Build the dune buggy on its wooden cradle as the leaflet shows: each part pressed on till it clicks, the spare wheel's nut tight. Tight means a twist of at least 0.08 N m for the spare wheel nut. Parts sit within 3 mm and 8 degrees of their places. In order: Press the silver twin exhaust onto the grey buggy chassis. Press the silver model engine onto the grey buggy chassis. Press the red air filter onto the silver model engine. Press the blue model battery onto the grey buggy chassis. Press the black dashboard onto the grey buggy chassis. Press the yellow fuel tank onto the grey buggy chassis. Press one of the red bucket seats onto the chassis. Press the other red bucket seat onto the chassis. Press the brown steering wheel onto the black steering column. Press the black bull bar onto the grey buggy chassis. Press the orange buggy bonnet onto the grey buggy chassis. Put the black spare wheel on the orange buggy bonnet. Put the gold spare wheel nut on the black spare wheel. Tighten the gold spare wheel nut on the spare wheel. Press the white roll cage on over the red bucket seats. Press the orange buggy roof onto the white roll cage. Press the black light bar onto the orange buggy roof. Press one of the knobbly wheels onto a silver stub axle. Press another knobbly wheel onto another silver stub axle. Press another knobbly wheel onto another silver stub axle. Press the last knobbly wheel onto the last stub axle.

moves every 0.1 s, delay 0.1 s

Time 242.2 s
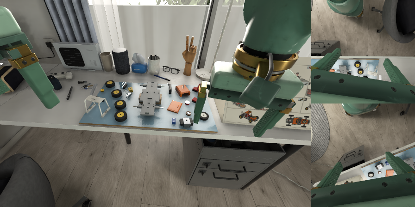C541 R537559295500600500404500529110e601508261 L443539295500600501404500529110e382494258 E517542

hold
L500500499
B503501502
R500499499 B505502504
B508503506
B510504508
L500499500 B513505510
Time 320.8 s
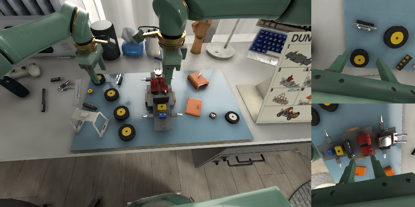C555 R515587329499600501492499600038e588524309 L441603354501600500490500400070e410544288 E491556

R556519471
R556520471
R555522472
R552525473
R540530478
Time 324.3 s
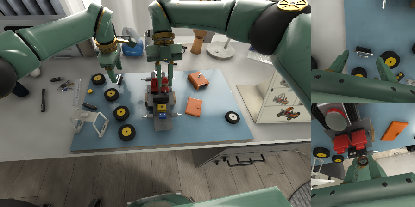C555 R507590326505576435600500508025e559535315 L458603355500600500491500400070e422544292 E491556

hold
R500500500
hold
hold
R501501498
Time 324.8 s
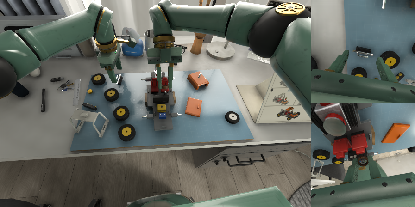C555 R507592326505577436600501508025e560537315 L458603355500600500491500400070e422544292 E491556

R501503497
R501503496
R500502496
R500502497
R500502498
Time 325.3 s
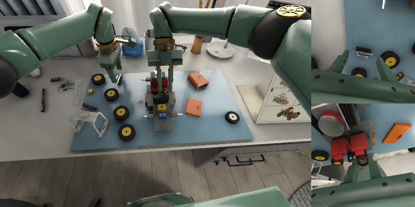C555 R508593325505577436600500508025e561538315 L458603355500600500491500400070e422544292 E491556

R501502498
R501503497
R500503497
R500502497
R500502498
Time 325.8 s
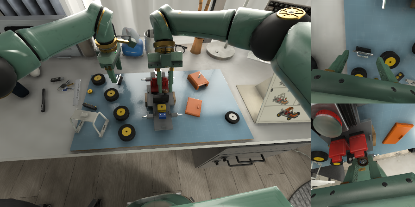C555 R508594324505577436600501508025e562539315 L458603355500600500491500400070e422544292 E491556

hold
hold
R500500500
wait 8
R500499500500500500519
hold
hold
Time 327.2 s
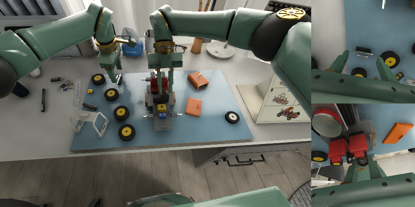C555 R508594324505576436600500508041e561539315 L458603355500600500491500400070e422544292 E491556

hold
R500497500501502500500 L500502499
R498489503501506500500 L500510500
R495481511502515500500 L500518500
R491477525504530500500 L500518500
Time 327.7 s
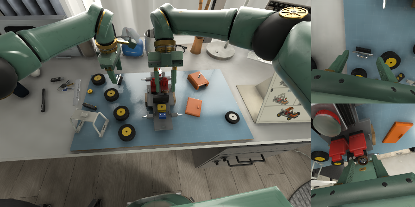C555 R507591325501577436600500502044e563538315 L458606355500600500491500400070e423546292 E491556

R488479538506543499463 L500514499
R487485545506549498500
R487496543505548498500 L501502499500500500480
R491513532504535498500
R495523520502522499500
